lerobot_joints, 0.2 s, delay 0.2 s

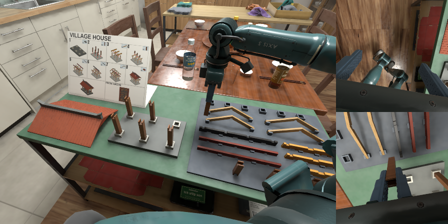R joints 97 69 -94 102 -87 92 -15, 441 -361 158, -1 0 -100, -75 66 0, 15. L joints 129 63 -112 107 -70 98 -103, 410 312 278, 1 1 -100, 58 -82 0, 110. Torso joints 316. Base. Head -26 43. Camera 104 -36 499, 66 -32 -68, -44 -90 0
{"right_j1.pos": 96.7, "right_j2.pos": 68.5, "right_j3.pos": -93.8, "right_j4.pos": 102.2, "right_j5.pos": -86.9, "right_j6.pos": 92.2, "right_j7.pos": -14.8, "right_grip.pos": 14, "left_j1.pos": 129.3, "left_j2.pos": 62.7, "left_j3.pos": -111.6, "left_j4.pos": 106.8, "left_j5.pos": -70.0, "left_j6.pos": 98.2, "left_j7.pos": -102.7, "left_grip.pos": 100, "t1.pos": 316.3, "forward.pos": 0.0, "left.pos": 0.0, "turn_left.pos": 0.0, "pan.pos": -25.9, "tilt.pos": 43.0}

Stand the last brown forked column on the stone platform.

{"right_j1.pos": 93.0, "right_j2.pos": 55.4, "right_j3.pos": -94.0, "right_j4.pos": 99.4, "right_j5.pos": -88.3, "right_j6.pos": 88.2, "right_j7.pos": -4.6, "right_grip.pos": 0, "left_j1.pos": 129.3, "left_j2.pos": 62.7, "left_j3.pos": -111.6, "left_j4.pos": 106.8, "left_j5.pos": -70.0, "left_j6.pos": 98.2, "left_j7.pos": -102.7, "left_grip.pos": 100, "t1.pos": 316.3, "forward.pos": 0.0, "left.pos": 0.0, "turn_left.pos": 0.0, "pan.pos": -25.8, "tilt.pos": 43.0}
